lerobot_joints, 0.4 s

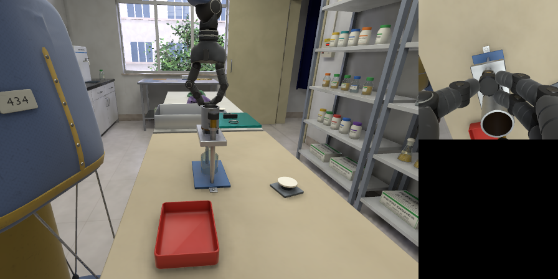R joints 153 -15 -118 109 -24 43 -139, 460 318 240, 0 0 -100, 100 7 0, 20, tips 0 -23 176, 15 19 177, -15 19 177. Torso joints 556. Base. Camera 626 -398 368, -20 92 -34, 97 22 2
{"j1.pos": 153.4, "j2.pos": -15.1, "j3.pos": -117.6, "j4.pos": 108.7, "j5.pos": -23.8, "j6.pos": 43.2, "j7.pos": -139.0, "grip.pos": 13, "thumb_x.pos": 0.0, "thumb_y.pos": -23.3, "thumb_z.pos": 175.9, "index_x.pos": 15.2, "index_y.pos": 18.9, "index_z.pos": 177.5, "middle_x.pos": -15.2, "middle_y.pos": 18.6, "middle_z.pos": 177.4, "t1.pos": 556.1, "forward.pos": 0.0, "left.pos": 0.0, "turn_left.pos": 0.0}

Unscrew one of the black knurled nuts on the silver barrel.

{"j1.pos": 150.7, "j2.pos": -13.5, "j3.pos": -114.6, "j4.pos": 108.0, "j5.pos": -30.0, "j6.pos": 43.3, "j7.pos": -132.6, "grip.pos": 17, "thumb_x.pos": 0.0, "thumb_y.pos": -27.5, "thumb_z.pos": 176.3, "index_x.pos": 15.2, "index_y.pos": 22.9, "index_z.pos": 177.9, "middle_x.pos": -15.2, "middle_y.pos": 22.3, "middle_z.pos": 177.8, "t1.pos": 556.8, "forward.pos": 0.0, "left.pos": 0.0, "turn_left.pos": 0.0}
